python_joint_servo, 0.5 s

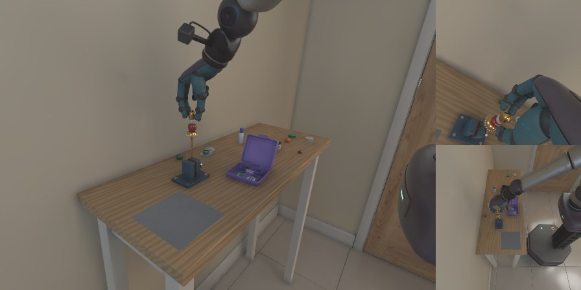R joints -29 27 -25 104 2 17 16, 589 69 181, -1 0 -100, 99 -13 -1, 23, tips 15 28 125, 24 65 126, 6 66 125, -10 41 66, -22 39 59. Torso joints 716. Base. Camera 189 494 322, 56 -75 -35, -79 -61 5
arm.servo_j([-0.512, 0.470, -0.439, 1.809, 0.043, 0.290, 0.271])
arm.gripper.move(0.023)
arm.move_thumb(0.015, 0.028, 0.125)
arm.move_index(0.024, 0.065, 0.126)
arm.move_middle(0.006, 0.066, 0.125)
arm.move_ring(-0.010, 0.041, 0.066)
arm.move_little(-0.022, 0.039, 0.059)
torso.move(0.716)
base.move(0.000, 0.000, 0.000)

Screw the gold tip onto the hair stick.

arm.servo_j([0.262, 0.500, 0.316, 1.731, 0.494, 0.433, -1.013])
arm.gripper.move(0.022)
arm.move_thumb(0.015, 0.027, 0.125)
arm.move_little(-0.022, 0.040, 0.059)
